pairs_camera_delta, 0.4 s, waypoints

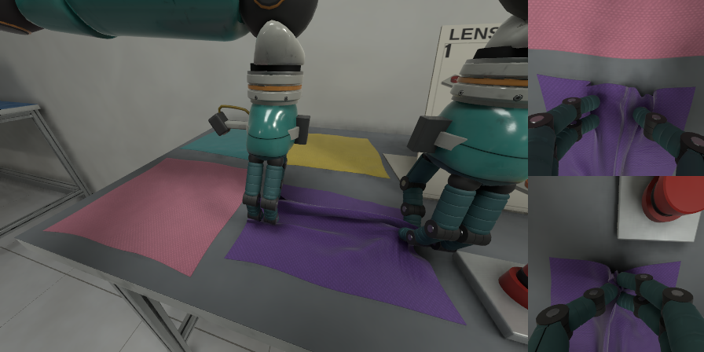R 188 65 221, 0 85 52, -20 51 -84, 0, tips 0 -7 143, 12 9 146, -12 7 144. L 11 40 278, 0 86 52, 31 -49 82, 35, tips 0 27 145, 12 -25 147, -12 -25 147. Base. Head 20 32. Camera 208, 0 -85 -53

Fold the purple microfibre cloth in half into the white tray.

R: position x=+0 y=+0 z=+0 thumb thumb_x=+0 thumb_y=+9 thumb_z=-4 index index_x=+0 index_y=-10 index_z=-4 middle middle_x=+0 middle_y=-7 middle_z=-3 | L: position x=+0 y=+3 z=+2 rotation rx=+0.0 ry=+0.0 rz=+0.0 grip=+1 thumb thumb_x=+0 thumb_y=+0 thumb_z=+0 index index_x=+0 index_y=+0 index_z=+0 middle middle_x=+0 middle_y=+1 middle_z=+0 | base forward=+0 left=+0 turn_left=+0.0 | head pan=-0.1 tilt=+0.0
